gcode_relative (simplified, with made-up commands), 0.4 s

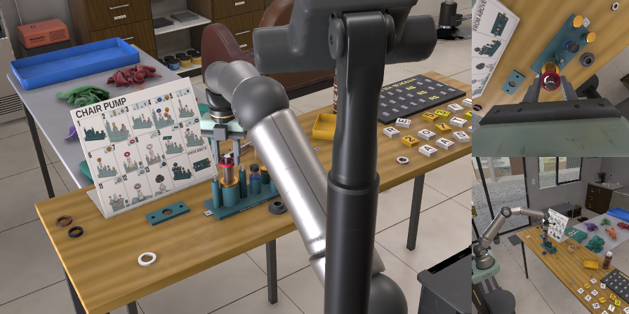R 652 -85 143, -1 0 -100, -70 -71 0, 41. Base. Camera -423 479 861, 76 -41 -51, -51 -86 -6

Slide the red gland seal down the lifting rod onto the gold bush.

G91 G1 X0.1 Y0.2 Z-3.9 A0.0 B0.1 C-11.6 S40.4
